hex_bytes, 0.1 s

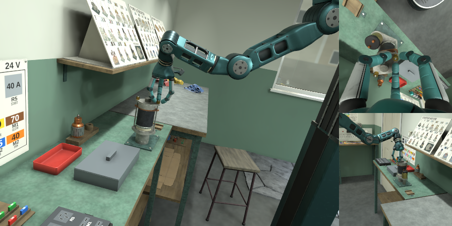R -1 242 916, 0 100 -1, 7 -1 -100, 23, tips 0 -20 152, 17 10 152, -17 10 152. Base. Camera 462, 6 31 95, 98 -18 0

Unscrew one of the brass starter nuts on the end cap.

8007F88138177F89DCD76800800800800800800800800800800800800
